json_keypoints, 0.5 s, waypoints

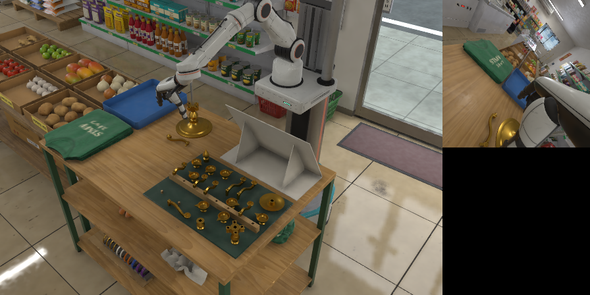R 679 -165 1024, -19 -7 -98, 8 -100 5, 89, tips 21 -8 177, 22 143 178, 9 62 106, -14 57 93, -30 55 85. Base. Camera 1674 1130 2041, -56 -56 -61, -70 71 -1
{"arm": {"points": [701.4, -157.1, 1141.8, 674.4, -110.8, 1021.4, 683.6, -219.0, 1026.9], "thumb": [21.3, -7.7, 176.5], "index": [21.5, 142.6, 178.0], "middle": [8.5, 62.1, 105.6], "ring": [-13.9, 56.8, 93.5], "little": [-30.4, 55.2, 84.6]}, "base": [0.0, 0.0, 0.000]}

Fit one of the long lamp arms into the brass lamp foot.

{"arm": {"points": [721.7, -147.8, 1127.9, 695.8, -124.9, 1007.4, 728.4, -190.4, 1010.1], "thumb": [21.3, 18.5, 176.6], "index": [21.6, 118.4, 178.1], "middle": [8.6, 62.2, 105.6], "ring": [-14.1, 57.4, 93.3], "little": [-29.6, 55.5, 84.3]}, "base": [0.0, 0.1, 0.000]}
